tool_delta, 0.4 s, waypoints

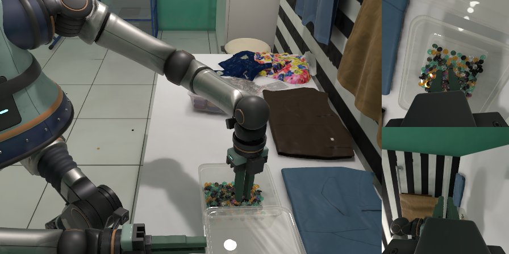R 18 556 421, 100 1 5, -1 100 0, 7. L 123 617 607, 0 100 0, -90 0 -43, 12. Camera 656, 0 57 82, 100 0 0

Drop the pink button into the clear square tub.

R500500500500500500497 L500500503500500500510
